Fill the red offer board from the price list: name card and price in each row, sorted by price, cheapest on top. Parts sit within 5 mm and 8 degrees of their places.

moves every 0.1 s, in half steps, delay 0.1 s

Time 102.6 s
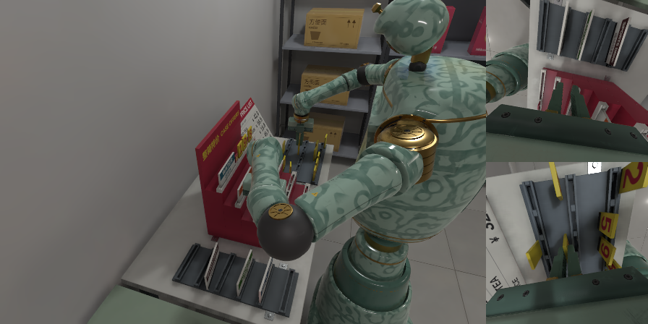C536 R559694551500600501597500477005e626615560 L506666402500600500406500534016e512600331

R478422451 L499576417
R466432425499502498500 L500570423
R457444405499504498500 L500560432498498501500
R453450396500504500500 L501542453
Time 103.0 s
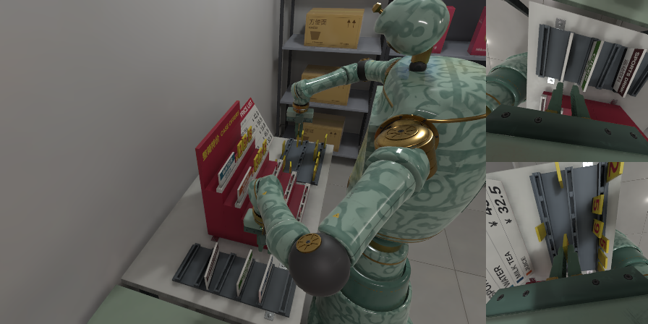C536 R554678542500600501597500476005e623611561 L506682385501600499406501534016e523603319

R452452394500504500500 L501524473
R452454394 L499510487
R451454393498504501500
R452452394498504501500
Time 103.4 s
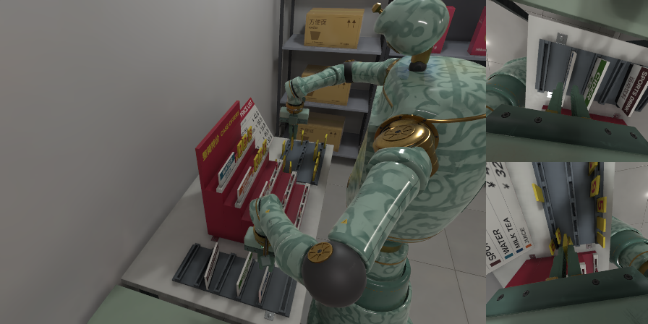C536 R544668519500600502596500474005e604611557 L506689377500600499406501534016e526603316

R452452394500504500500
R452456394500504500500
R451462393498504501500
R452478390498504501500e412490428
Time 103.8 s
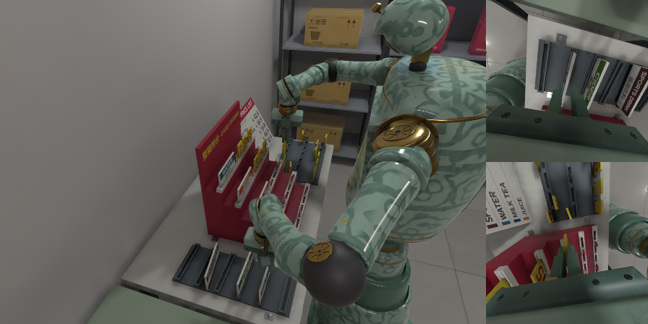C536 R533658496500600502596500470005e582606548 L506689377500600498406501534016e526603316

R452494390
R452504394498504501500
R457506405
R469506433499502503500
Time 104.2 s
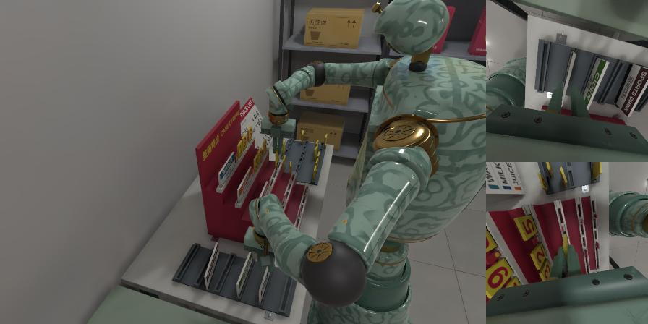C536 R522656473500600501595500468005e564604531 L506689377500600498406501534016e526603316

R483504462
R493502484
hold
hold
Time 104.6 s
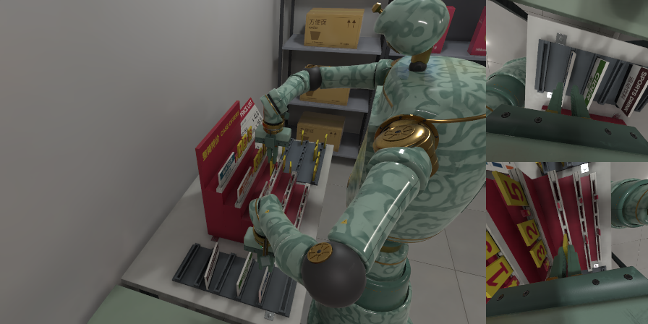C536 R518657463499600501594501467005e558604522 L506689377500600499406501534016e526603316

hold
R501508502
R501520502
R501536502
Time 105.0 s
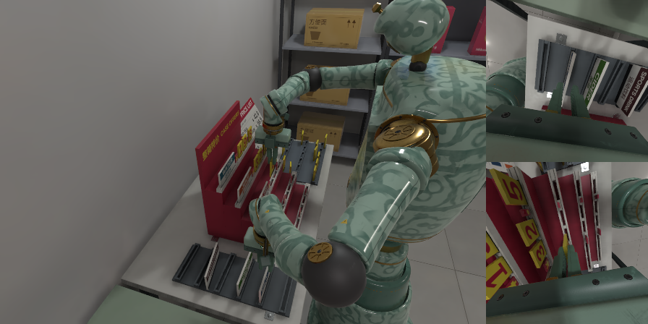C536 R517658463499600501594501467005e558605522 L506689377500600499406501534016e526603316

R501544502e506538495
R501538502
R500528500
R500522500
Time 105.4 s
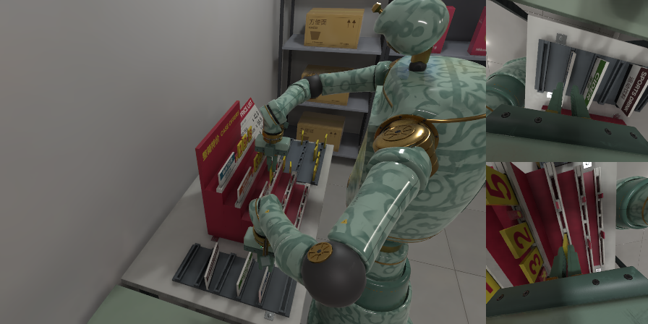C536 R517666463499600501594501467005e560611521 L506689377500600499406501534016e526603316

R502520499
R502516499
R500508500
hold
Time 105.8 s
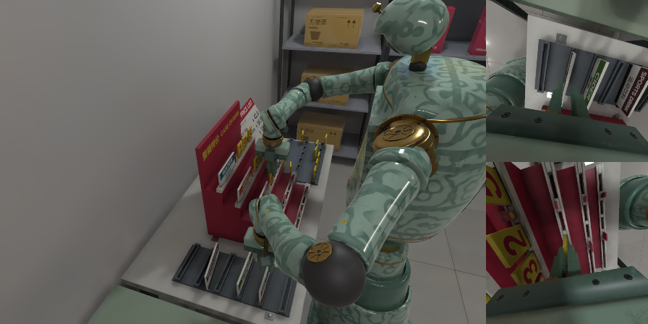C536 R517670463499600501594501467005e560614521 L506689377500600499406501534016e526603316

hold
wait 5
R500498500500500500511
hold
hold
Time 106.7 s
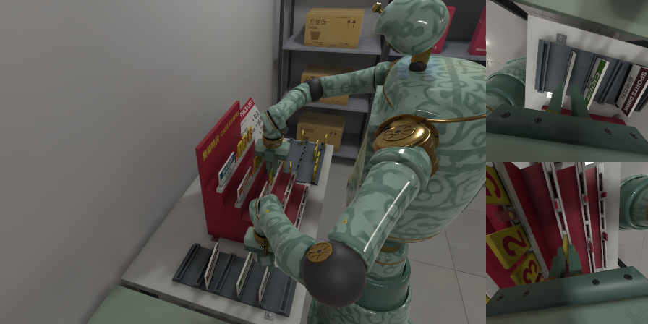C536 R517670463499600501594501467016e560614521 L506689377500600499406501534016e526603316

hold
R502496499
R502488499
R503468501
R503440503
